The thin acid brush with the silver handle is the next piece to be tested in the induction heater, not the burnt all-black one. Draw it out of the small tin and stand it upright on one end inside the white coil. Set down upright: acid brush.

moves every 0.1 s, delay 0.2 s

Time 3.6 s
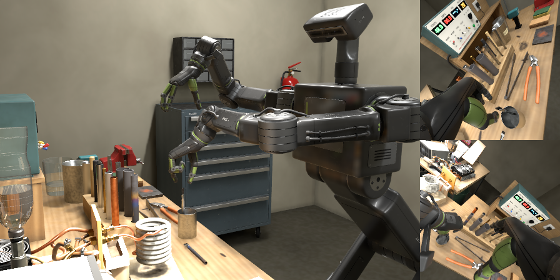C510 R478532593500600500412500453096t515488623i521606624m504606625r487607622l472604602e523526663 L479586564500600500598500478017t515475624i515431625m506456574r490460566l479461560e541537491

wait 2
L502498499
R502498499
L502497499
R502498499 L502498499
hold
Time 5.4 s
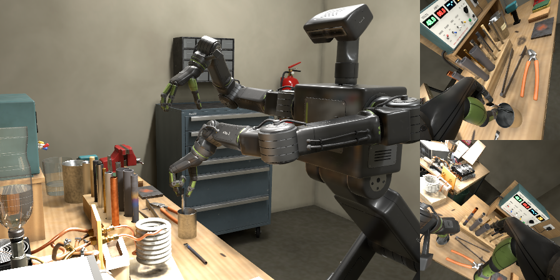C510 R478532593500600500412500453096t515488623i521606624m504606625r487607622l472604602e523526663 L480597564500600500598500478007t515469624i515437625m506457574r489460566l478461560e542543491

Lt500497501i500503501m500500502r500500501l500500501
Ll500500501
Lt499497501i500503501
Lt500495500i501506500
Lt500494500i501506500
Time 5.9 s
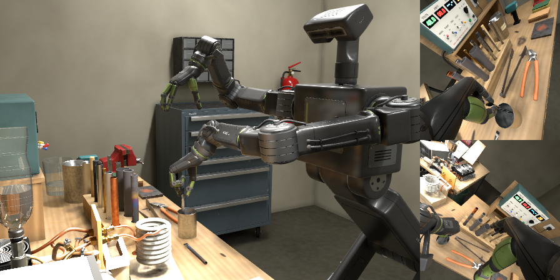C510 R478532593500600500412500453096t515488623i521606624m504606625r487607622l472604602e523526663 L480597564500600500598500478000t515464625i516442626m506457574r490460566l479461559e542543491

Lt500497499i500504499
Lt500494498i501506498m500500498r500500498l500500499
Lm500500497r500500497l500500497
Lt501493498i501507498m500500497
L502499499m500500497r500500497
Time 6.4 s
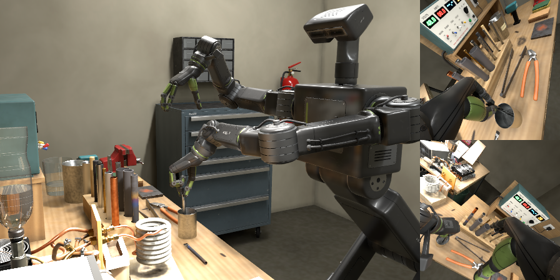C510 R478532593500600500412500453096t515488623i521606624m504606625r487607622l472604602e523526663 L480597564500600500598500478000t515461625i516446626m506457573r490460565l479461559e542543491

Lm500500497r500499498l500499498
L501498499
L501492500
L501483500
L502470500
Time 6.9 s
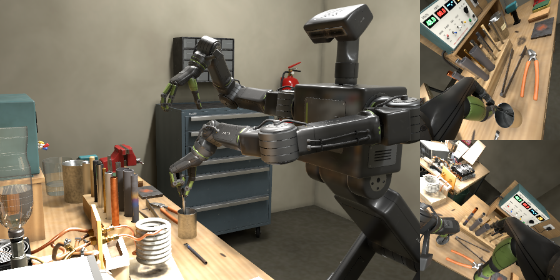C510 R478532593500600500412500453096t515488623i521606624m504606625r487607622l472604602e523526663 L480597564500600500598500478000t515460625i516446626m506457569r490459561l478460555e542543491

L502458499500499500500
L501449498
Re501501501 L501447496500499501500e499461499
L501449487500499501500e503452490
L499452476e506457484
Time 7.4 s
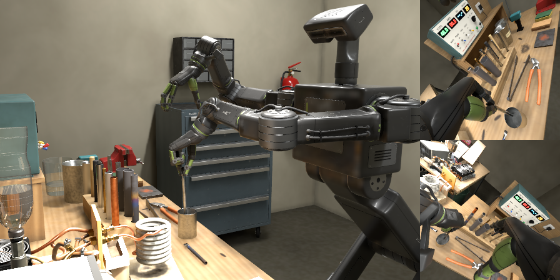C510 R478532593500600500412500453096t515488623i521606624m504606625r487607622l472604602e523526663 L480577564500600500598500479000t515460625i516446626m506457569r490459561l478460555e541535490

L497461463500498500500e510464476
L496471455e512477470
L495479449501499500500e513487466
L496485448501499500500
L495488447
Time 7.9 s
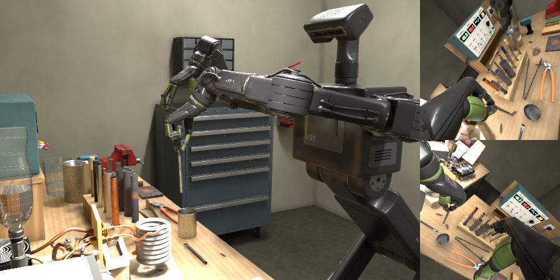C510 R478532593500600500412500453096t515488623i521606624m504606625r487607622l472604602e523527663 L478557547499600500598501482000t515460625i516446626m506457569r490459561l478460555e545514479

L495489447499499501500
L495489447
L495488447500498500500
L495489447
L495490447500499500500
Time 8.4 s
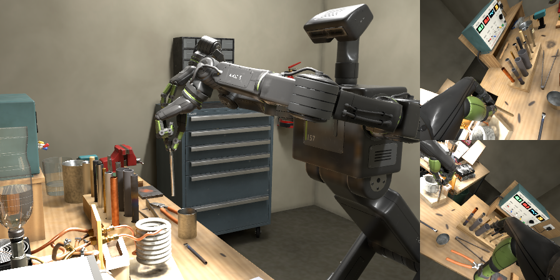C510 R478532593500600500412500453096t515488623i521606624m504606625r487607622l472604602e523527663 L474551518498600500599502483000t515460625i516446626m506457569r490459561l478460555e553514461

L495492446500499501500
L496493447500498501500
L496495447
L496496452
L496498462
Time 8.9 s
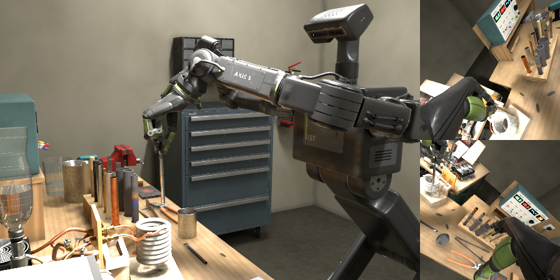C510 R478532593500600500412500453096t515488623i521606624m504606625r487607622l472604602e523527663 L471547490497600501599503486000t515460625i516446626m506457569r490459561l478460555e561516450

L498499475
L500499488
hold
hold
hold
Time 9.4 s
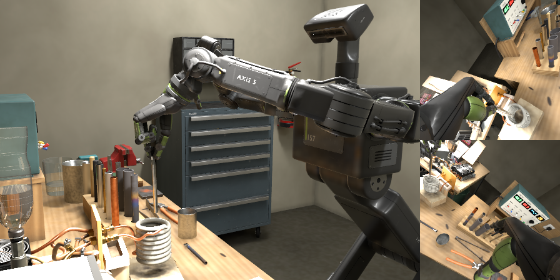C510 R478532593500600500412500453096t515488623i521606624m504606625r487607622l472604602e523527663 L469546475497600501599503486000t515460625i516446626m506457569r490459561l478460555e564518446

hold
L501506500500499501500
L501514500
L501527501500500501500
L500537501500500502500e504517494
L500543501500500503500
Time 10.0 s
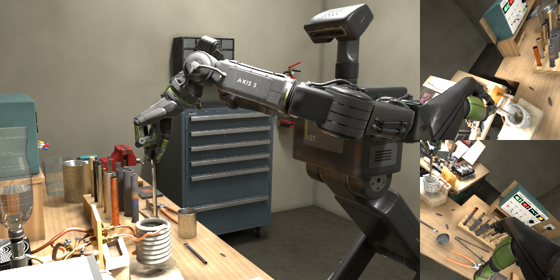C510 R478532593500600500412500453096t515488623i521606624m504606625r487607622l472604602e523527663 L469549476496600500599504487000t515460625i516446626m506457569r490459561l478460555e564520446

L500544500
L501543500501500501500
L501540500
L502530500
L501519500
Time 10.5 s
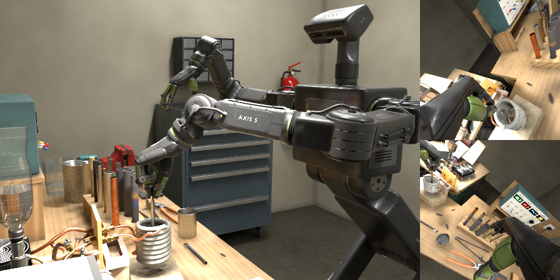C510 R478532593500600500412500453096t515488623i521606624m504606625r487607622l472604602e523527663 L469572476493600501599507487000t515460625i516446626m506457569r490459561l478460555e566531443

L501510500
L501506500
hold
L502501499t501495499i501505499r500500499
Lt500498500i500502500r500500499
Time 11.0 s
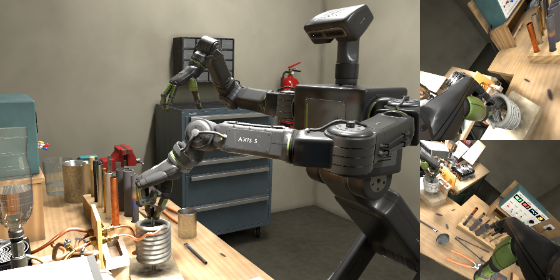C510 R478532593500600500412500453096t515488623i521606624m504606625r487607622l472604602e523527663 L469582476493600501599507487000t515460625i516446626m506457569r490459561l478460555e566537443

Lt500501500i500499500r500500501
Lt500504500i499497500r500500501
Lt500505499i499493500
Li498489500m500500503r500500502l500500502
L501498500i499490500m500500504l501501503
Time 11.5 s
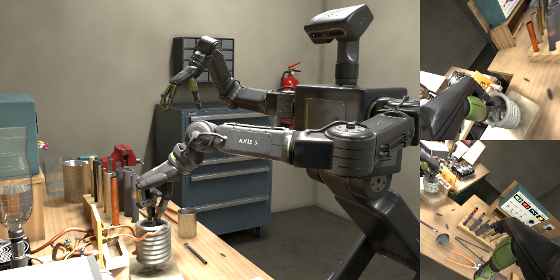C510 R478532593500600500412500453096t515488623i521606624m504606625r487607622l472604602e523527663 L469583476493600501599507487000t515463625i516447626m506457569r490459562l478460555e567537443

Lt501500500i500498498m500500504
Lt500499500i500502499r500500502l500501502
Lt500499500m500500501l500500502
Lm500500501
Lr500501501
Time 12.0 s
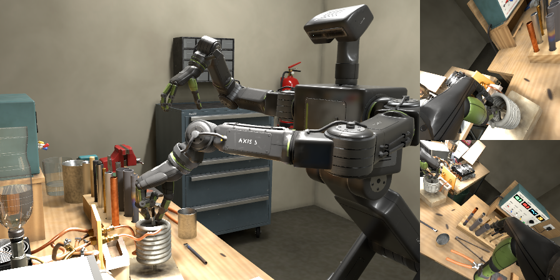C510 R478532593500600500412500453096t515488623i521606624m504606625r487607622l472604602e523527663 L469583476493600501599507487003t515466624i516440625m506457573r490459564l479461558e566537443

hold
hold
hold
hold
hold
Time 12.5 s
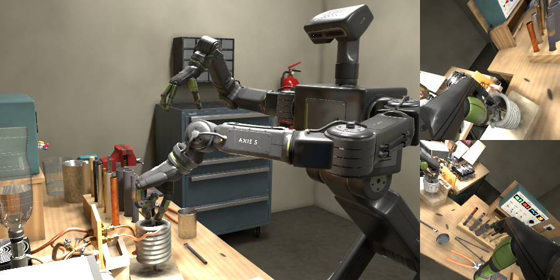C510 R478532593500600500412500453096t515488623i521606624m504606625r487607622l472604602e523527663 L469583476493600501599507487002t515466624i516441626m506457574r490460566l479461560e566537443

hold
Lt500504500i499496500
hold
hold
Li500498500
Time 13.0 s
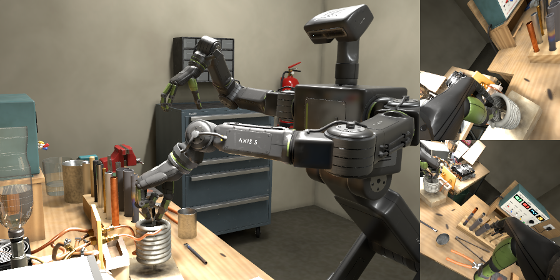C510 R478532593500600500412500453096t515488623i521606624m504606625r487607622l472604602e523527663 L469583476493600501599507487003t515466624i516440625m506457574r490460566l479461560e566537443

L501498500t500503500i500497500
L502493500
L502486500t500506500i499494500e499491500
L501476499t500517500i499483500e499485500
L502468499t501518500i500481500
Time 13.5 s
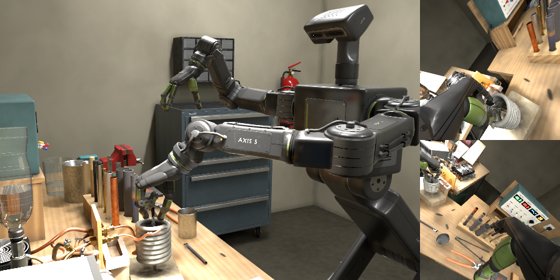C510 R478532593500600500412500453096t515488623i521606624m504606625r487607622l472604602e523527663 L469582476493600501599507487010t515471624i515436625m506456574r490460566l479461560e566537443

L508460501t500514500
L515455502
L526458502t500502500
L536466503
L540475504e523487484
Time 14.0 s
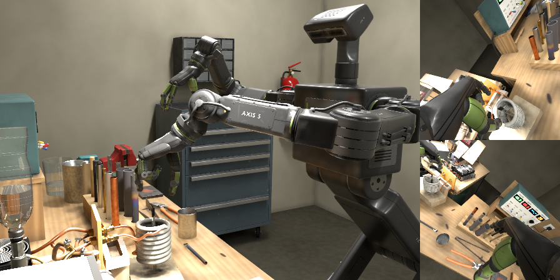C510 R478532593500600500412500453096t515488623i521606624m504606625r487607622l472604602e523527663 L471564477493600501599507487039t515490625i515416625m506457574r490460566l479461560e568528441

L537482505e522489486
L528488504e517492490
L518493502
L509497501
hold
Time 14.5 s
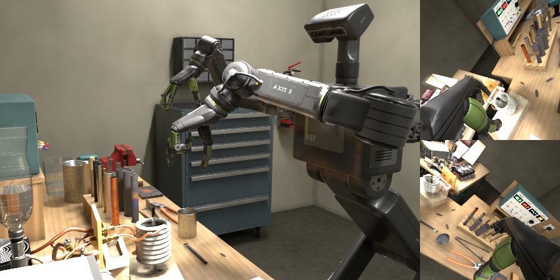C510 R478532593500600500412500453096t515488623i521606624m504606625r487607622l472604602e523527663 L489552479493600501599507487040t515491624i515416625m506457574r490460566l479461560e579521434

hold
hold
hold
hold
hold
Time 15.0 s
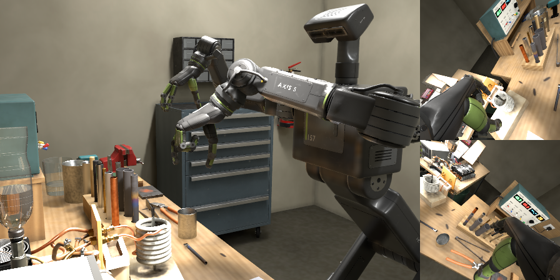C510 R478532593500600500412500453096t515488623i521606624m504606625r487607622l472604602e523527663 L491551479493600501599507487040t515491624i515416625m506457574r490460566l479461560e580521433

hold
hold
hold
hold
hold
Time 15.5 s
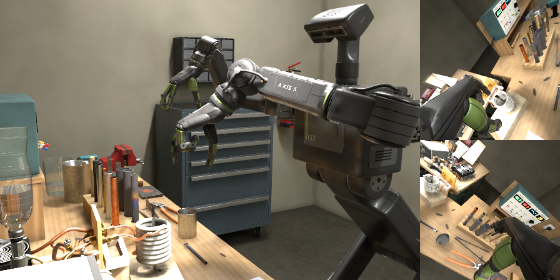C510 R478532593500600500412500453096t515488623i521606624m504606625r487607622l472604602e523527663 L491552479493600501599507487040t515491624i515416625m506457574r490460566l479461560e580521433

hold
hold
hold
hold
hold
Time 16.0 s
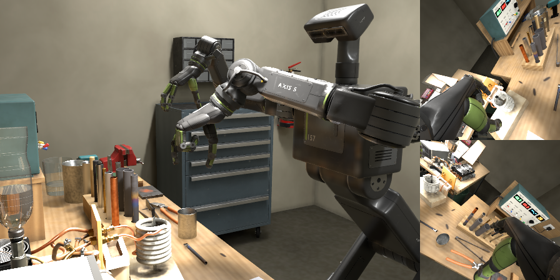C510 R478532593500600500412500453096t515488623i521606624m504606625r487607622l472604602e523527663 L491552479493600501599507487040t515491624i515416625m506457574r490460566l479461560e580521433

hold
hold
hold
hold
hold
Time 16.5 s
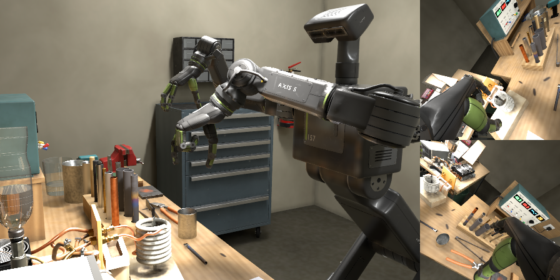C510 R478532593500600500412500453096t515488623i521606624m504606625r487607622l472604602e523527663 L491552479493600501599507487040t515491624i515416625m506457574r490460566l479461560e580521433

hold
hold
hold
hold
hold
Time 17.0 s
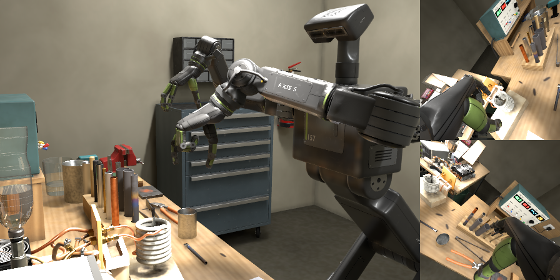C510 R478532593500600500412500453096t515488623i521606624m504606625r487607622l472604602e523527663 L491552479493600501599507487040t515491624i515416625m506457574r490460566l479461560e580521433

hold
hold
hold
hold
hold
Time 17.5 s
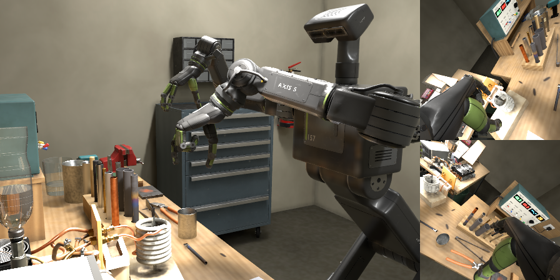C510 R478532593500600500412500453096t515488623i521606624m504606625r487607622l472604602e523527663 L491552479493600501599507487040t515491624i515416625m506457574r490460566l479461560e580521433

hold
hold
hold
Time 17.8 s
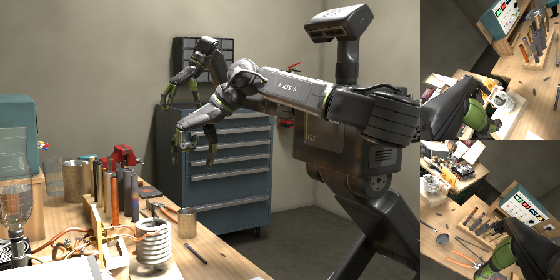C510 R478532593500600500412500453096t515488623i521606624m504606625r487607622l472604602e523527663 L491552479493600501599507487040t515491624i515416625m506457574r490460566l479461560e580521433

hold
hold
hold
hold
hold
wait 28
done
